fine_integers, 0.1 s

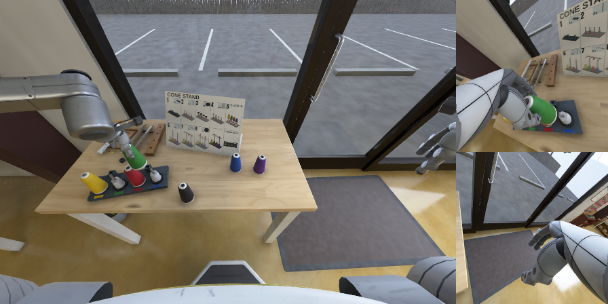R 364 -498 343, 0 0 -100, 64 -77 0, 60, tips 12 12 134, 26 89 136, 7 89 135, -11 43 71. L 508 347 236, 0 0 -100, -81 -59 -1, 36, tips 14 -24 134, 25 -76 135, 7 -76 136, -11 -46 60. Base. Camera 132 -1 640, 67 -1 -74, -2 -100 0
36376,-49784,34334,-29524,-10720,78,6047,1229,1228,13413,2557,8914,13576,686,8875,13503,-1065,4334,7104,50781,34735,23579,-27991,14143,-7,3553,1422,-2407,13408,2538,-7579,13474,682,-7580,13551,-1068,-4632,6046,0,0,0

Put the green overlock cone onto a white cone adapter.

36389,-49803,34339,-29527,-10718,87,6063,1222,1286,13414,2556,8932,13576,684,8884,13501,-1067,4333,7114,50271,40019,23712,-28469,13159,12,2090,1422,-3908,13107,2441,-6992,13335,674,-6704,13273,-1068,-4640,6048,1,-1,-3
